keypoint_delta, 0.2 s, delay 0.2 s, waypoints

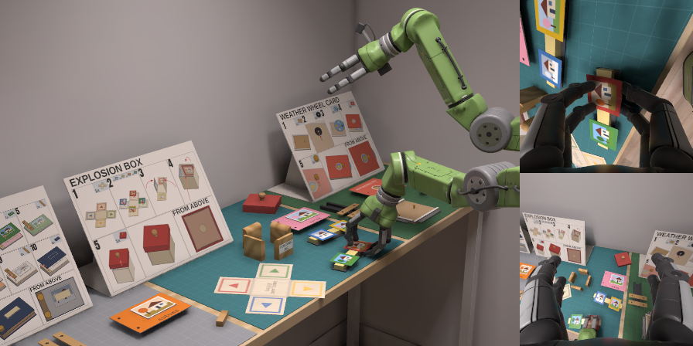R 200 389 1931, -74 57 35, 44 0 90, 126, tips 18 -74 147, 18 74 147, -18 74 147, -18 -74 147. L 256 809 1814, -37 91 21, 79 42 -44, 31, tips 18 24 147, 18 -23 146, -18 -23 146, -18 24 146. Base. Camera 833, 0 32 95, 100 1 0

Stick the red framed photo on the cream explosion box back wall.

R500500499500500501500499501t500500500i500500500m500500500r500500500 L502498500495498503505502497t500495500i500504500m500504500r500495500
